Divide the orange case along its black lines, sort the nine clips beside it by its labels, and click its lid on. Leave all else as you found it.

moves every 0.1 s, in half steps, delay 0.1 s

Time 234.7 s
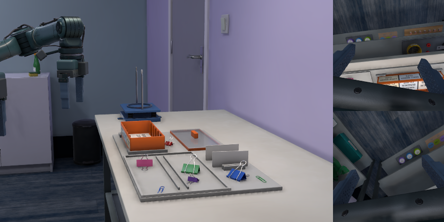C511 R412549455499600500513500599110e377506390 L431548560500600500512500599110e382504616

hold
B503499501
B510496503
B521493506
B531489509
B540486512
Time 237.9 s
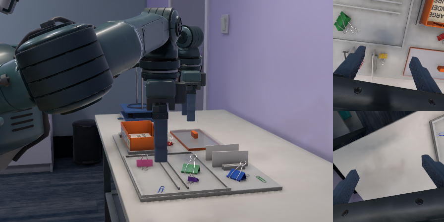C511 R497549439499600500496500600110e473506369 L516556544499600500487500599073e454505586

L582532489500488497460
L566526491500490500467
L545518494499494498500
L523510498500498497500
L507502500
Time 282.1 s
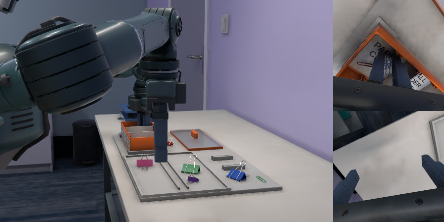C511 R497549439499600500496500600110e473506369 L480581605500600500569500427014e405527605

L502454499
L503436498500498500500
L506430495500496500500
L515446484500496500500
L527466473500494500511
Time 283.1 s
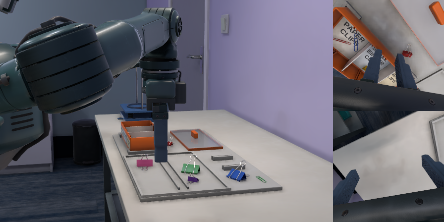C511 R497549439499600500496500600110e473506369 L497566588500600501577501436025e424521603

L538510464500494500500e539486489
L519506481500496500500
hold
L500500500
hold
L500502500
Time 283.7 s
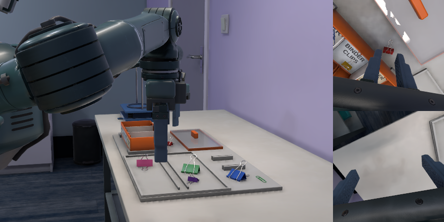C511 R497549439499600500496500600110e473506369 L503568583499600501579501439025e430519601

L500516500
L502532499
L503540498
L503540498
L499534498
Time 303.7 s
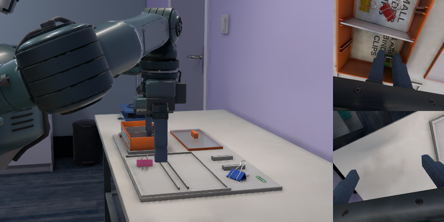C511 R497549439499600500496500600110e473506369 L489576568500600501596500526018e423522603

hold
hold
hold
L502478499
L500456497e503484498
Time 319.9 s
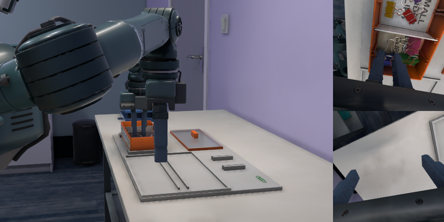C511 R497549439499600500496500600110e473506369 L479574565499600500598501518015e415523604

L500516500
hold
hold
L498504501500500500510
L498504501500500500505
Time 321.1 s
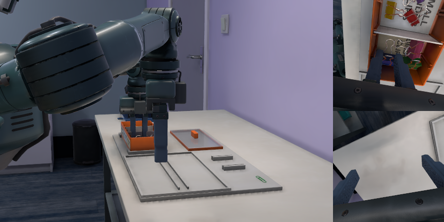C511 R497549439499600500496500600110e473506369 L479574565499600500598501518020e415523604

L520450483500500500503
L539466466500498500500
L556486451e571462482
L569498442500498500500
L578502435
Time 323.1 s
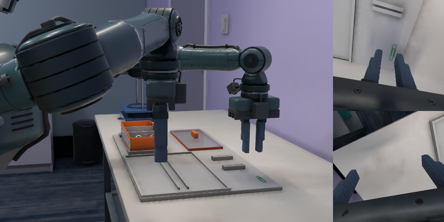C511 R497549439499600500496500600110e473506369 L551568502499600500597501525023e484515534

hold
L502500503
hold
L501500502500500500497
L501512504
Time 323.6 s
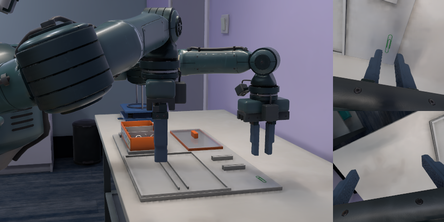C511 R497549439499600500496500600110e473506369 L555568499500600500597500525023e484517524

L497530510497500500500
L496546515494498499500
L496552518493498498500e500512550
L495544514e501508534
L498530507e497512517
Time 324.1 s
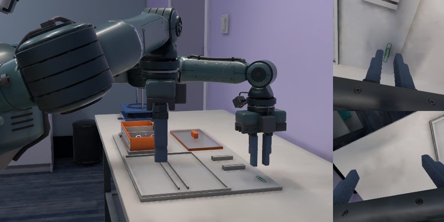C511 R497549439499600500496500600110e473506369 L554578503501600497597500526020e484520534

L498524501
L500522500
L500516500
hold
hold
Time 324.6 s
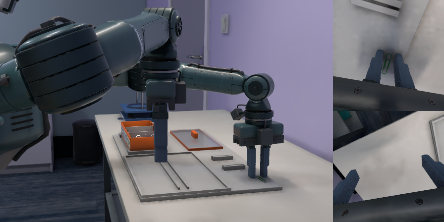C511 R497549439499600500496500600110e473506369 L554583503501600496597500526020e485523535

L500502500500500500496
hold
L501502502500500500496
L503502500500500500496
L503502500500500500496
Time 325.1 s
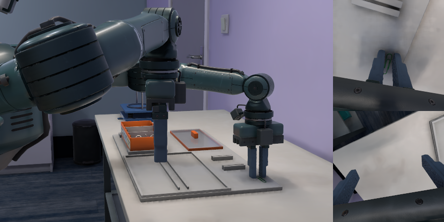C511 R497549439499600500496500600110e473506369 L554583503500600496597501526012e485523534

L501502502499500498497
L501502502499500498497
L500502500500500500500
L500502497500500500497
hold
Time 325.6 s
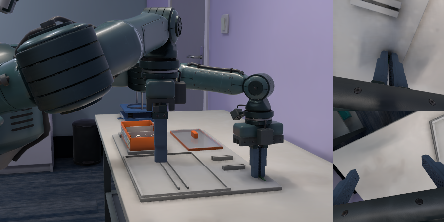C511 R497549439499600500496500600110e473506369 L554583503501600496597500526001e485523535

L500502500
hold
hold
L500480500
L500452500500498500500
L498426504500494500500
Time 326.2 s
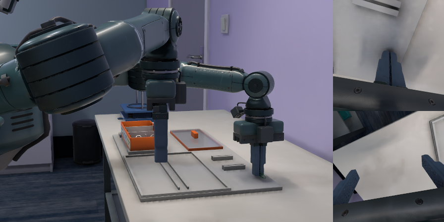C511 R497550439499600500496500600110e473506369 L554580503501600496597500526001e484522535

L492420509501488502500
L481432521501488502500
L470452537500488500500e483462565
L456474558500486500500e473466592
L443490572501486502500
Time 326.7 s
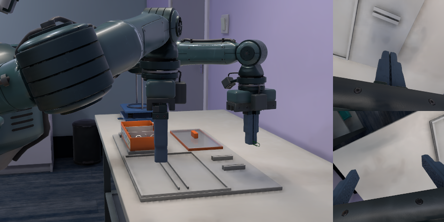C511 R497549439499600500496500600110e473506369 L549563510501600497593500536001e482512543

L437498579500484503500
L435500583498484501500
L433498584500484500500
L432500583501484502500e437496584
L435500583501484502500e431494575
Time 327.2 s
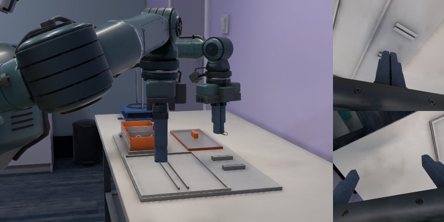C511 R497550439499600500496500600110e473506369 L529562534502600498586500551001e465509576

L435500583500484503500
L435500583500484503500
L433500584501484502500
L433500582501484502500
L435500583501482502500
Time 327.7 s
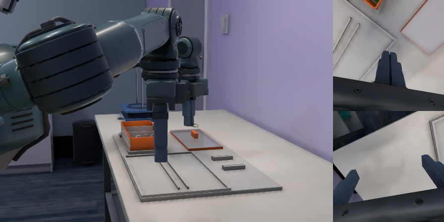C511 R497549439499600500496500600110e473506369 L511562558501600498577500564001e444512594

L435500583501482502500
L435500583502484503500
L435500580501484502500
L435500583501484502500
L435500583501484502500
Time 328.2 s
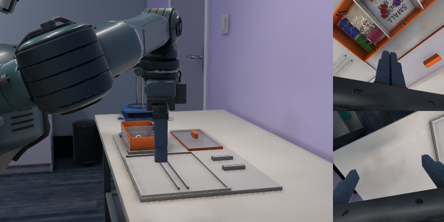C511 R497549439499600500496500600110e473506369 L493562581501600499565500576001e421519603

L435500580501484502500
L435500580501484502500
L440502577501486502500
L451514561501488502500
L465528543501492502500
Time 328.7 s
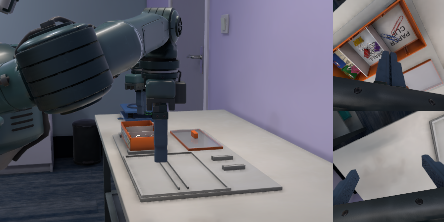C511 R497549439499600500496500600110e473506369 L476563602500600500554500584001e403527605

L480544527
L491558512e485514496
L498558504e490514497
L500548500
L500538500
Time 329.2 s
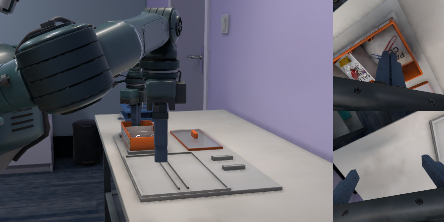C511 R497549439499600500496500600110e473506369 L474576606500600500553500585001e399530604

L500532500
L500518500
hold
hold
hold
L500500500500500500513
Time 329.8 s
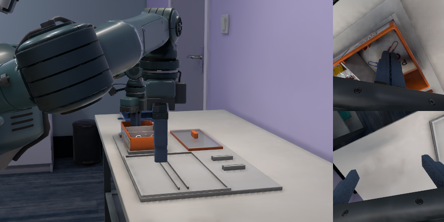C511 R497549439499600500496500600110e473506369 L473581606500600500553500585001e398530604

hold
hold
hold
hold
hold
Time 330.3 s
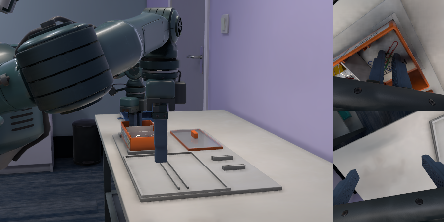C511 R497549439499600500496500600110e473506369 L473581606500600500553500585014e398530604

L500476500
L502452499500498500500
L504436499500492500500
L509430498500484500500
L524442495500480500500
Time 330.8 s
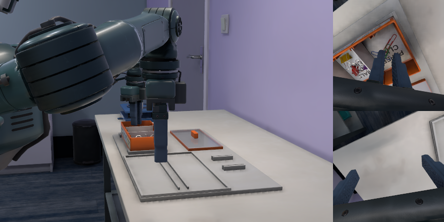C511 R497549439499600500496500600110e473506369 L474568605500600500547500588014e401529604

L540462490500478500540
L560482488500472500540
L575496484500466500540
L581502482500464500540
L581502482500466500540e575466487
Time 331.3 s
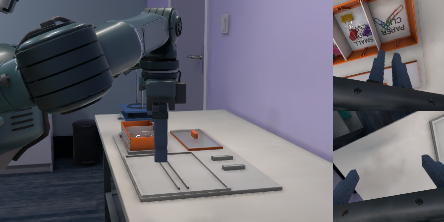C511 R497549439499600500496500600110e473506369 L489563602499600500524500597014e413523604

L581502482502466499540e574466483
L584502483502466499535
L581504482500466500500
L579502482500466497500
L567502486500472497500
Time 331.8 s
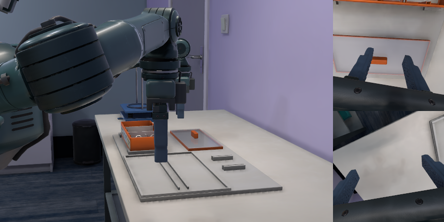C511 R497549439499600500496500600110e473506369 L514564596499600500488500599059e439514597

L550502490502478499500
L526500495
hold
L500500500499500498500
hold
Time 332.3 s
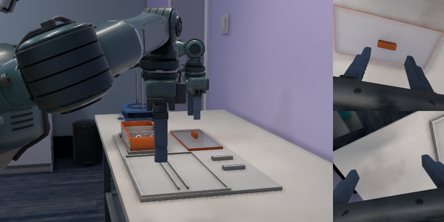C511 R497549439499600500496500600110e473506369 L521564595500600501478499597059e446513593

L500504500
L500520500
L502536499
L503544498e504506499
L503544498
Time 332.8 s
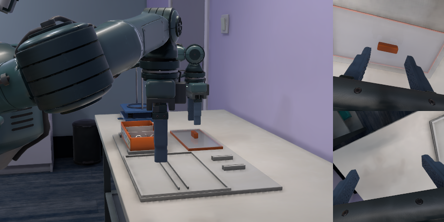C511 R497550439499600500496500600110e473506369 L522571594500600500478500597059e446515593

L502536499
L500532500
L500530500
L500526500
L500514500
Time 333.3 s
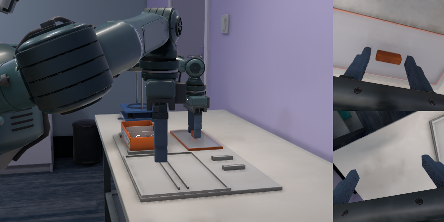C511 R497549439499600500496500600110e473506369 L522580594500600500478500597059e447518594

hold
hold
L500500500500500500460
L500500500500500500460
L500500500500500500460
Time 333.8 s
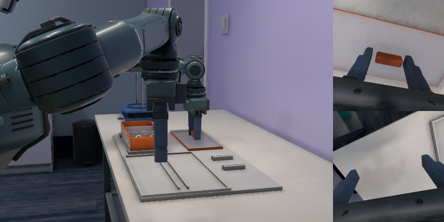C511 R497549439499600500496500600110e473506369 L522580594500600500478500597045e447518594

L500500500500500500460
L500500500500500500490
L500500500500500500490
L500500500500500500490
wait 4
L500478500
L500452500
L496432498
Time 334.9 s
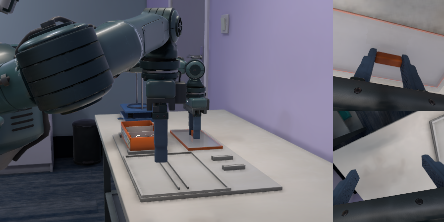C511 R497550439499600500496500600110e473506369 L522577594500600500478500597041e446517594

L490428497
L476444495
L458464491
L433482487e437500529
L413496483498498501500e421510534
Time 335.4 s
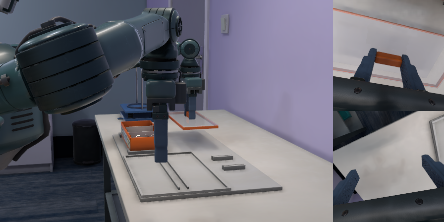C511 R497550439499600500496500600110e473506369 L515563593500600501478499597041e437514598

L403502480e414520531
L400502479
L400502479
L404504481
L427510485
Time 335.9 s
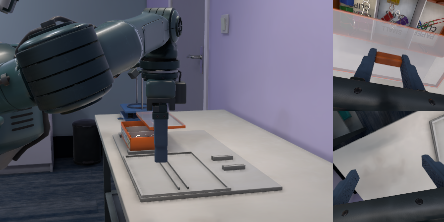C511 R497549439499600500496500600110e473506369 L487563588500600501477499597041e413523604

L456516490
L479512495
L493504498
hold
hold
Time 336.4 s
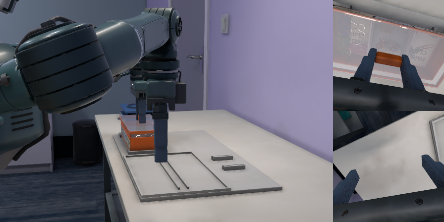C511 R497549439499600500496500600110e473506369 L479565586500600501477499597041e407525605

L501508502500502500500
L501516502
L501518502
L500516500
L500514500
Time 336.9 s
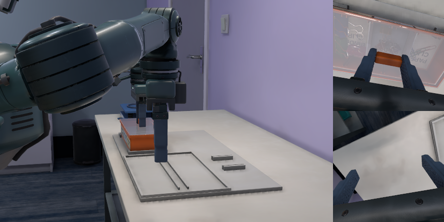C511 R497549439499600500496500600110e473506369 L479569586500600500477500597041e407526605

L501516502
L500518500
L500526500
L500534500
L500538503
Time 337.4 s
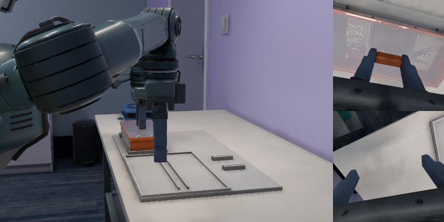C511 R497549439500600500496500600110e473506369 L479570586500600501477499597041e407526605

L500540503
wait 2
L500532503
L500524503
L501516502
L501508502
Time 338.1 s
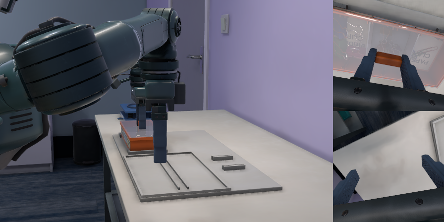C511 R497550439499600500496500600110e473506369 L479570586500600501477499597041e407526605

L501500502
L501494502
L500492500
hold
hold
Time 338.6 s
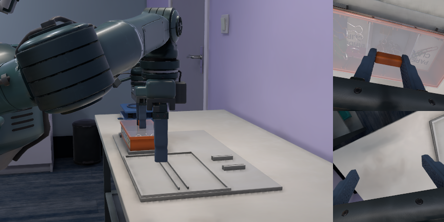C511 R497549439499600500496500600110e473506369 L479569586500600500478500597041e407526605

hold
L500502500
L500506500
L500506500
hold
hold
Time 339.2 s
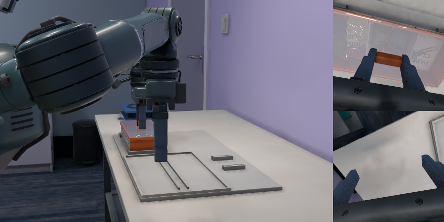C511 R497549439499600500496500600110e473506369 L479570586500600501477499597041e407526605

L500504500498500501516
hold
L500504500
hold
L500498497
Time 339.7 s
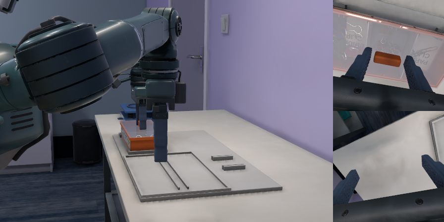C511 R497549439499600500496500600110e473506369 L479570587500600500478500597057e407526605

L500478497
L500452500
L494428499
L486418498
L485442496
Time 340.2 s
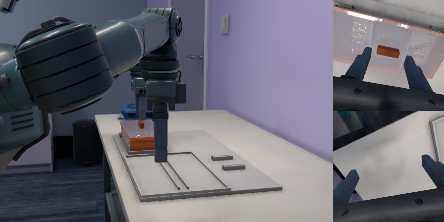C511 R497549439499600500496500600110e473506369 L478558586500600500478500597057e409524605

L486476495
L488490497
L486490498
L486488498
L488490497
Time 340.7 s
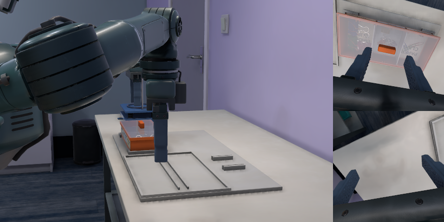C511 R497549439499600500496500600110e473506369 L475551585500600500478500597057e408524605

L488490497
L488490497
L488488497
L488488497
Re498500501 L486490498e490494500
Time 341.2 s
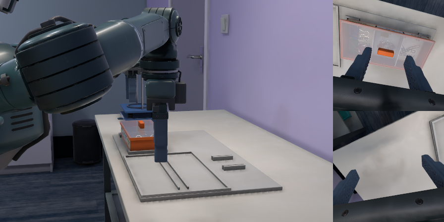C511 R497549439499600500496500600110e473506369 L471548584500600500478500597057e406525605

Re498500501 L485490496e484488499
L482490496e483486497
Re498498501 L479486495e479484498
L481488494
L485492496
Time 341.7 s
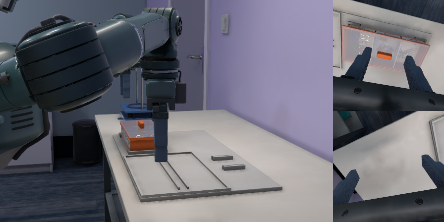C511 R497550439499600500496500600110e473505369 L466545583500600500478500597057e401522604

L492494499
hold
hold
hold
hold
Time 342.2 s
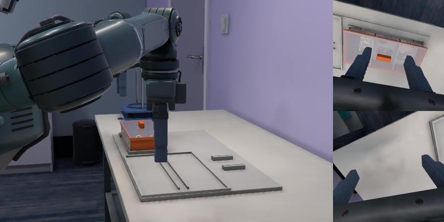C511 R497549439499600500496500600110e473505369 L464544583500600500478500597057e400522604

hold
hold
hold
hold
hold
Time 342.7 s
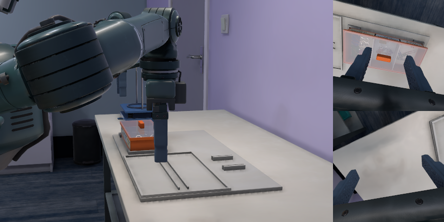C511 R497549439499600500496500600110e473505369 L464544583500600500478500597057e400522604

hold
hold
hold
hold
hold
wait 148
done
